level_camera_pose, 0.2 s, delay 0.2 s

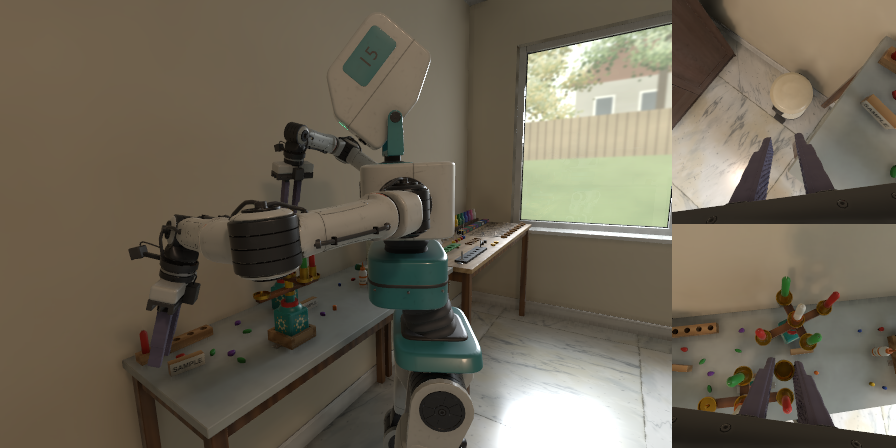R -164 139 1167, -18 95 25, 81 0 59, 27. L -370 356 650, -30 95 -3, -11 0 99, 33. Base. Camera 528, -1 16 99, 100 4 0
R459535542482595525581500559027 L407589413470595497489500599033 B500500500

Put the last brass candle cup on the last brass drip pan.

R450536518478595523573500568017
